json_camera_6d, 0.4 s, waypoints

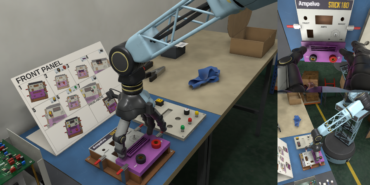R -5 147 835, 7 87 48, 63 -41 65, 108, tips 0 -69 177, 30 96 176, 0 63 178, -30 100 174. Camera 621, -7 -87 -48
{"arm": {"position": [-0.005, 0.147, 0.835], "rotation": [-0.771, -0.261, 0.581, 0.634, -0.412, 0.655], "gripper": 0.108, "thumb": [0.000, -0.069, 0.177], "index": [0.030, 0.096, 0.176], "middle": [0.000, 0.063, 0.178], "ring": [-0.030, 0.100, 0.174]}}

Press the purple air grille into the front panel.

{"arm": {"position": [-0.005, 0.143, 0.833], "rotation": [-0.771, -0.261, 0.581, 0.634, -0.412, 0.655], "gripper": 0.122, "thumb": [0.000, -0.075, 0.177], "index": [0.030, 0.123, 0.158], "middle": [0.000, 0.071, 0.178], "ring": [-0.030, 0.123, 0.159]}}
